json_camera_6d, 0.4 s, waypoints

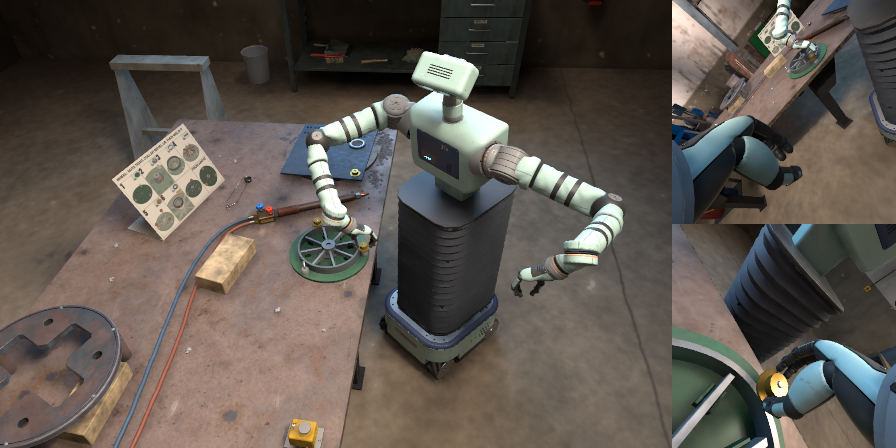R 101 75 1857, 8 74 66, 99 -14 4, 36, tips 12 15 104, 20 64 105, 5 64 105. L 526 188 1415, 7 74 67, 98 8 -19, 19, tips 13 -24 104, 18 -56 106, 3 -55 105. Base. Camera 1361, -7 -74 -67
{"right": {"position": [0.101, 0.075, 1.857], "rotation": [-0.124, -0.654, 0.747, 0.989, -0.138, 0.043], "gripper": 0.036, "thumb": [0.012, 0.015, 0.104], "index": [0.020, 0.064, 0.105], "middle": [0.005, 0.064, 0.105]}, "left": {"position": [0.526, 0.188, 1.415], "rotation": [0.193, -0.666, 0.720, 0.979, 0.077, -0.191], "gripper": 0.019, "thumb": [0.013, -0.024, 0.104], "index": [0.018, -0.056, 0.106], "middle": [0.003, -0.055, 0.105]}, "base": [0.000, 0.000, 0.000]}

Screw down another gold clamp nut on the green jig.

{"right": {"position": [0.101, 0.074, 1.858], "rotation": [-0.823, -0.336, 0.457, 0.563, -0.582, 0.587], "gripper": 0.035, "thumb": [0.012, 0.015, 0.104], "index": [0.020, 0.063, 0.105], "middle": [0.006, 0.063, 0.105]}, "left": {"position": [0.526, 0.188, 1.415], "rotation": [0.193, -0.666, 0.721, 0.979, 0.078, -0.191], "gripper": 0.019, "thumb": [0.013, -0.024, 0.104], "index": [0.018, -0.056, 0.106], "middle": [0.004, -0.055, 0.105]}, "base": [0.000, 0.000, 0.000]}
